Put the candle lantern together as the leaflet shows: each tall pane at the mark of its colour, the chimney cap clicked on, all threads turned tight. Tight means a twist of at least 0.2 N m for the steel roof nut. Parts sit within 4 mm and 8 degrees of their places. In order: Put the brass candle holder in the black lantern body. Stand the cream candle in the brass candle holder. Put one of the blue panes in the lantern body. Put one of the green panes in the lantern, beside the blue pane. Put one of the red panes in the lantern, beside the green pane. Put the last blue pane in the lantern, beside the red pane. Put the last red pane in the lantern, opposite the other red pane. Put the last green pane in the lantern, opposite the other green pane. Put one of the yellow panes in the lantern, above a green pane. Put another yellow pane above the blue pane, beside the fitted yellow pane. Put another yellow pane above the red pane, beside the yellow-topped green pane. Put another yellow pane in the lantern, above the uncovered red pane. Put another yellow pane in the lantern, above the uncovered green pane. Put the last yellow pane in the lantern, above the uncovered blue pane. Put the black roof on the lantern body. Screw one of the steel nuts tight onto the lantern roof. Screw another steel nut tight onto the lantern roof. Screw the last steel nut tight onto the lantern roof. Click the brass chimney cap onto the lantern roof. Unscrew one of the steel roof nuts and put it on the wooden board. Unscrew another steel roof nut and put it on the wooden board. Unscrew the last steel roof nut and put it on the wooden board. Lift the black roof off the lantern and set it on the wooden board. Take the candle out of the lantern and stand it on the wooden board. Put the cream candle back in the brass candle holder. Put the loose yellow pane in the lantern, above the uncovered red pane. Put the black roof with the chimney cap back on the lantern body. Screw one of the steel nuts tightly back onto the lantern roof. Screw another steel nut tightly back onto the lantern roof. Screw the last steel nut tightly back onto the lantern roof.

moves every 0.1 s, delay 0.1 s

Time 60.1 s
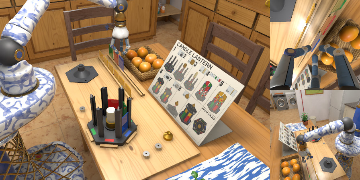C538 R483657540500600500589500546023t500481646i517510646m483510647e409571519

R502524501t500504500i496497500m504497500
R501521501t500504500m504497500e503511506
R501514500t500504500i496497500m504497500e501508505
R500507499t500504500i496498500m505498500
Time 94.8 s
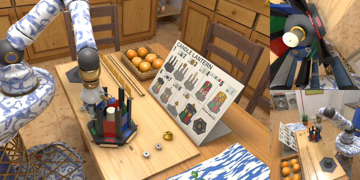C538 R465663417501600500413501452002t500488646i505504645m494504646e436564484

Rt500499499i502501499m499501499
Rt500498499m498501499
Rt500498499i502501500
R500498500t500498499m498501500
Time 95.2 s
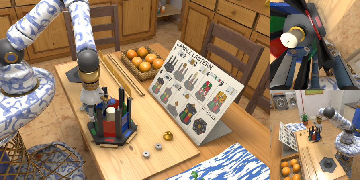C538 R465664417501600500413501452007t500485646i508506645m491505645e436565483

R500493500t500493500i508504501m492505501
R500485500t500495501i509504501m492505501
R501473501i508504501m493504501
R501462501i505502501
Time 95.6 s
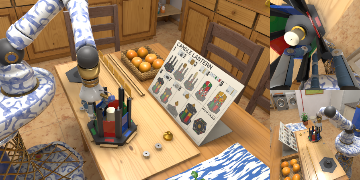C538 R465659417502600499413501452021t500480646i515509646m485509646e435563484

R501455501
R503452504500499500500m499500500e483488507
R509458516500490501500e481490510
R514469528500479501500e479490511
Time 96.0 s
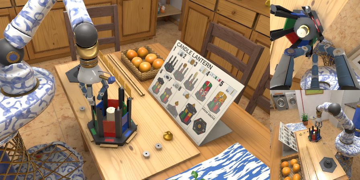C538 R466639418502600499414501449025t500479646i518510646m482510647e427557487

R516484532500470501500
R516496531501464501500
R515501529501461501500
R514502527501461500500
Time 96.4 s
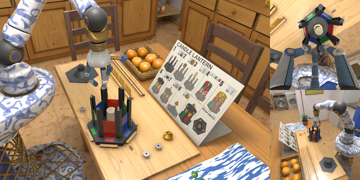C538 R472633432501600500447500415025t500479646i518510646m482510646e418552490

R514502527501461500500
R514502527500461500500e492494497
R513503527500461500500e494495498
R513504527501461500500e496496496
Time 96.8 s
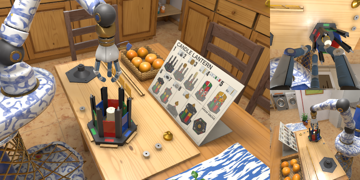C538 R478634445501600500505500400025t500479646i518510646m482510646e414549488

R513505526501461500500e498497496
R513507526500461500500
R512511525500461500500
R512514524501461500500
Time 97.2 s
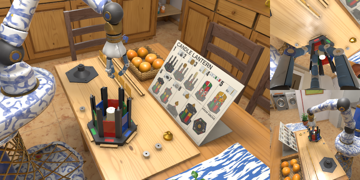C538 R483637456501600500561500421025t500479646i518510646m482510646e413548487

R512516522501461500500
R510518522500461500500
R510519521500461500500
R510519520500461500500e510508502
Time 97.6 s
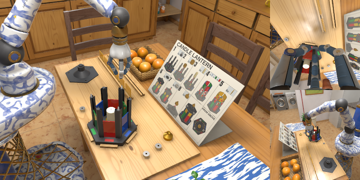C538 R488645467500600500595500470025t500479646i518510646m482510646e416549486

R511520521500461500500e511509503
R511521523500462500500e512509503
R511525523501468500500e514511504
R510528521501475500500e515514506
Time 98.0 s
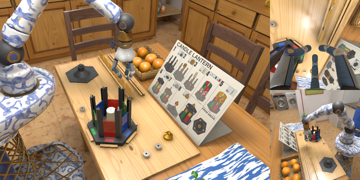C538 R493654476500600500596500527025t500479646i518510646m482510646e421553488

R507523514500485500500
R504516507500494499500
R501508503
hold
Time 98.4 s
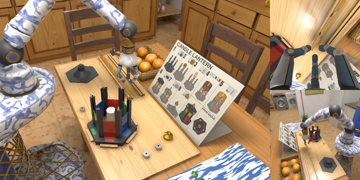C538 R495663482500600500589500545025t500479646i518510646m482510646e427559490

hold
hold
hold
R501505500t500505500i496498500m504498500
R502511500
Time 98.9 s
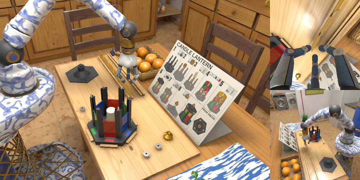C538 R495664482500600500589500545025t500479646i518510646m482510646e427559490

R503519500m504498500
R502524501t500505500i496498500m504497500
R501521501i496498500m504497500
R500514500t500505500i496498500m504497500
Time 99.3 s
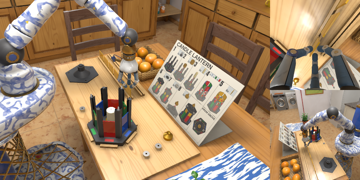C538 R496672482500600500589500545014t500486646i513508646m487507647e431563491

R500506500t500505500i496497500m505498500
Rt500503500i496497500m505498500
Rt500499500i500499500m505497500
Rm505496499
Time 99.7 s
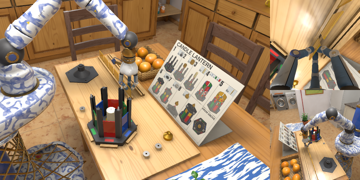C538 R497675482500600500589500545006t500489647i510506647m491506647e432564491

Rt500507497i493495496m507495496
Rt500519490i479488486m519488485
Rt500528482i469482474m529482472
Rt500529480i469481471m531480469
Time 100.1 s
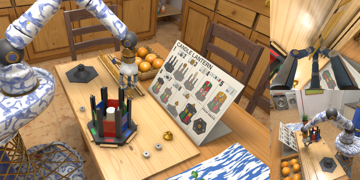C538 R497675482500600500589500545000t500490647i507504645m495504646e432564491

R500499499i469482471m530481470
R500493500
R500485500
R500472500
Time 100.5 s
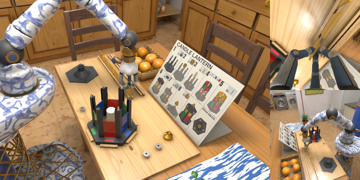C538 R497673482500600500589500545000t500491646i506504645m496504646e432564491

R501461498
R500454492502500501500
R500452484503499502500
R500454475503499502500
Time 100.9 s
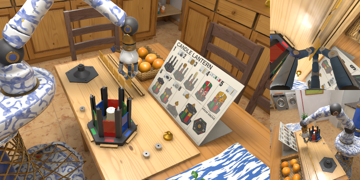C538 R496655480500600502589499545000t500491646i506504645m496504646e426557488

R500458467503500503500e496490481
R500461463504500503500e499493481
R500462462504500503500
R500464460504500503500
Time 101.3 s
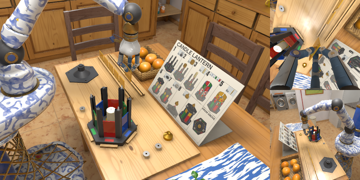C538 R496637465497600507589500546000t500491646i506504645m496504646e423551479

R500468458504500502500
R500476454504499502500
R499485451504499502500
R499498453503500502500
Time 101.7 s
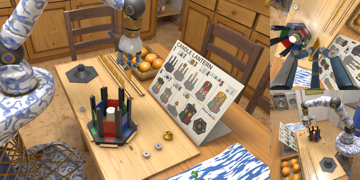C538 R497624446493599513589500546000t500491646i506504645m496504646e426550468

R499508460
R500513475
R499514489500500500500
R499509498
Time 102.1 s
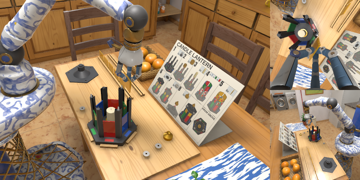C538 R497627431492598515589500546000t500491646i506504645m496504646e431554460

hold
hold
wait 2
R499500499
R498501498
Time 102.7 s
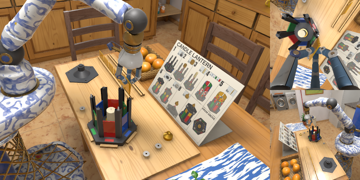C538 R497629431492599515589500546000t500491646i506504645m496504646e432554460

R498503498
R499504499
R499505500
R500505500
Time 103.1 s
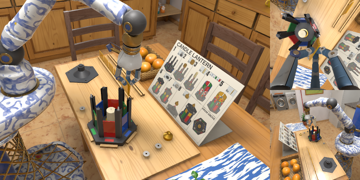C538 R496630431492598515589500546000t500491646i506504645m496504646e432554460

R501505499
R501505497
R500505498
R500505500
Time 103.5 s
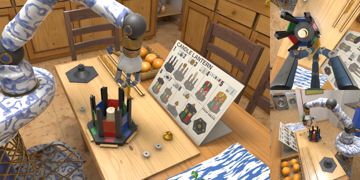C538 R496633430492599515589500546000t500491646i506504645m496504646e433555459

R500504501
R500502501
hold
hold
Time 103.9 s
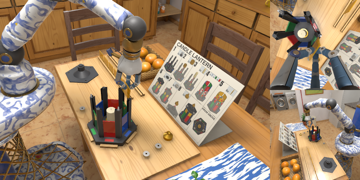C538 R496634430492598515589500546000t500491646i506504645m496504646e433555460

R498502502495501498500
R497505505491501496500
R496507506490501496500
R497511505491501496500
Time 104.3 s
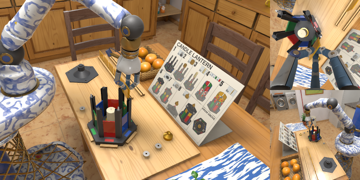C538 R496636431495599509589500546000t500491646i506505645m496504646e430553463

R499517503494501497500e498500513
R499522501t500521487i476485480m524484479
R500520500t500508496i491494494m509494494
R499514499t500499500i500501500m499500500
